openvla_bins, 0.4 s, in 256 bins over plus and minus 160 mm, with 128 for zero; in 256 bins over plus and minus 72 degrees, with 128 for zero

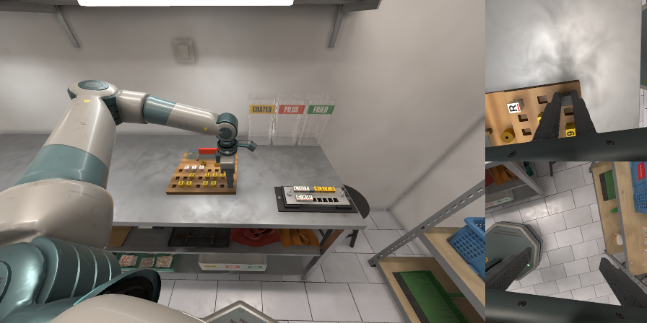R 571 253 183, 0 76 65, 91 27 -31, 128. L -50 88 672, 0 76 65, 0 65 -76, 20. Base. Head 24 41. Camera 550, 0 -75 -66

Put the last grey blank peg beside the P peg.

128 128 128 128 128 128 255 146 99 97 128 128 128 0 128 128 128 128 128
